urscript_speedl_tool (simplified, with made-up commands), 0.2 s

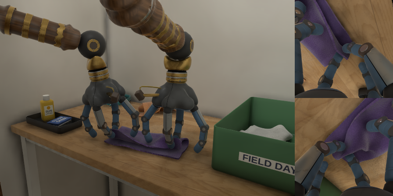R 74 307 680, -5 100 -7, 42 8 90, 4, tips 0 -9 178, 75 0 179, -3 15 179, -75 0 179. L -113 303 748, 17 98 7, -29 12 -95, 2, tips 0 9 178, 70 0 179, -1 -13 179, -70 0 179. Base. Camera 339, 0 25 97, 100 0 0

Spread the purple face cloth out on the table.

right: speedl(in_tool([-0.002, 0.009, 0.018, -0.17, -0.02, 0.00]), a=5)
right: rq_move(255)
right: set_thumb([0.000, 0.000, 0.000])
right: set_index([0.000, 0.000, 0.000])
right: set_middle([0.000, 0.000, 0.000])
right: set_ring([0.000, 0.000, 0.000])
left: speedl(in_tool([-0.003, -0.004, 0.026, 0.00, 0.00, 0.00]), a=5)
left: rq_move(255)
left: set_thumb([0.000, 0.000, 0.000])
left: set_index([0.000, 0.000, 0.000])
left: set_middle([0.000, 0.000, 0.000])
left: set_ring([0.000, 0.000, 0.000])
set_base([0.000, 0.000, 0.00])
